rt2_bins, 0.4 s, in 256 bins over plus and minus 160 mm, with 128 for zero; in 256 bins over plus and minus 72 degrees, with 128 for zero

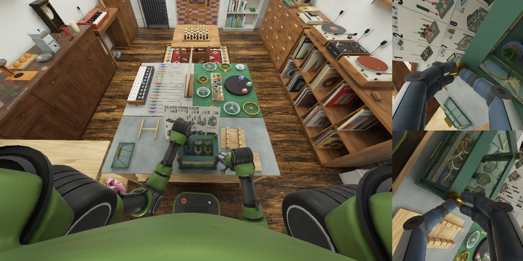R 356 -125 224, 43 45 -79, 53 58 62, 5, tips 0 -11 144, 12 13 146, -12 10 146. L 505 123 224, 56 27 -79, -71 -34 -62, 5, tips 0 11 144, 12 -10 146, -12 -12 146. Base. Camera 96 2 986, 51 3 -86, 5 -100 0

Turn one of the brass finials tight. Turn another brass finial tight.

0 126 134 128 128 128 53 255 128 128 128 128 128 128 128 128 128 129 133 128 128 128 58 255 128 131 129 128 126 129 128 126 129 128 128 128
